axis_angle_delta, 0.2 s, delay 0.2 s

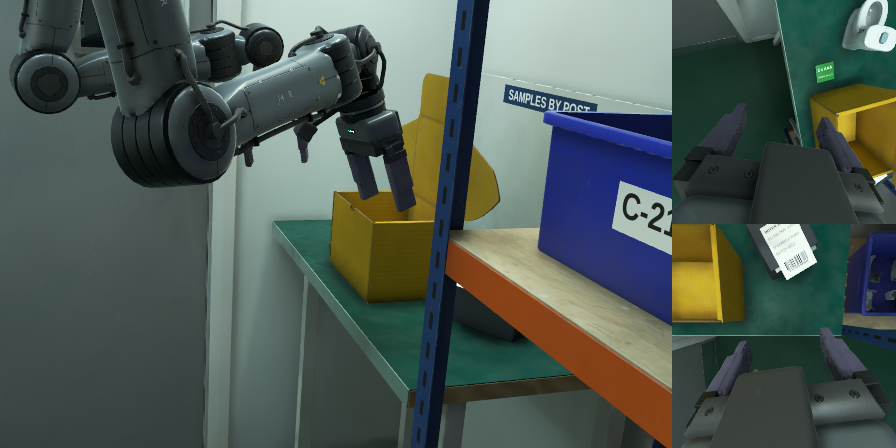R 446 -40 215, 35 -2 -94, 18 -98 8, 91. L 369 326 198, 21 10 -97, 91 -38 16, 94. Base. Camera 43 -1023 467, 31 91 -27, 95 -30 7

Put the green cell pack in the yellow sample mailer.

right position: 0.0 0.0 0.0; rotation: -0.50 -0.39 0.77 0.7
left position: 1.4 -1.4 0.8; rotation: 0.20 0.14 -0.97 28.2
